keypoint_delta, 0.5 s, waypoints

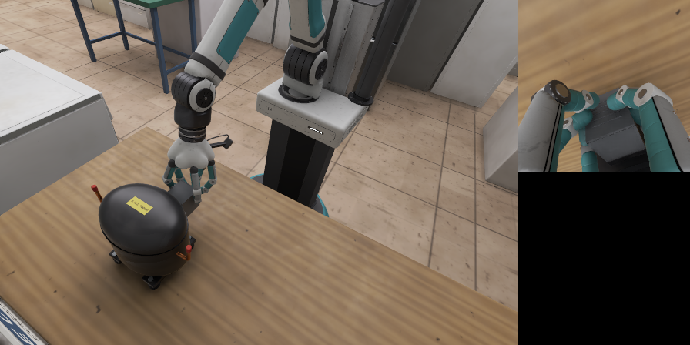R -123 536 457, -7 97 -22, -32 -23 -92, 44, tips 0 -22 143, 19 -6 142, 30 20 146, -31 5 141, -18 -10 142. Base. Camera 635, 7 71 71, 100 -9 0

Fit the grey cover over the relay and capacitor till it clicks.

R494499485494497484505503514t500500500i500500500m480495495r521510500l501504499 B500500500
